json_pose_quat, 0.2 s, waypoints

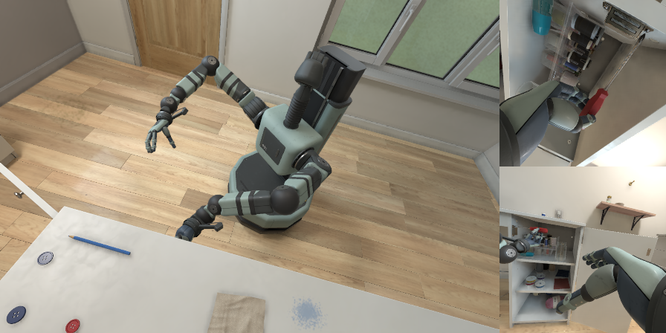R 549 -181 634, 11 79 -60, 88 20 43, 81, tips 13 -10 103, 18 89 104, 3 90 105, -11 90 102. L 701 211 684, 57 10 82, -70 -46 55, 17, tips 11 -24 104, 21 -53 105, 5 -54 105, -8 -32 49. Camera 716 444 1333, -46 -43 -78, -80 57 17
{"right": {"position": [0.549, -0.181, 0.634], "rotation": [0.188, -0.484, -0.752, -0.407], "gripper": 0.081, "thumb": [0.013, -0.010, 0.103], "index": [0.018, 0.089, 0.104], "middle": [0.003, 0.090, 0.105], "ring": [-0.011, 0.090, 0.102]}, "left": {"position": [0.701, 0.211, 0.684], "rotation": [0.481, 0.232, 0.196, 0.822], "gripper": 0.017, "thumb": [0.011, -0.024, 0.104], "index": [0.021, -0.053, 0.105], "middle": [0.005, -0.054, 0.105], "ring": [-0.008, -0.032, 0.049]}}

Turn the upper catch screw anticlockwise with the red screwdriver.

{"right": {"rotation": [0.187, -0.484, -0.752, -0.407]}, "left": {"position": [0.701, 0.214, 0.684], "rotation": [0.480, 0.234, 0.195, 0.823], "gripper": 0.002, "thumb": [0.016, -0.055, 0.089], "index": [0.018, -0.037, 0.099], "middle": [0.004, -0.037, 0.097], "ring": [-0.008, -0.031, 0.049]}}
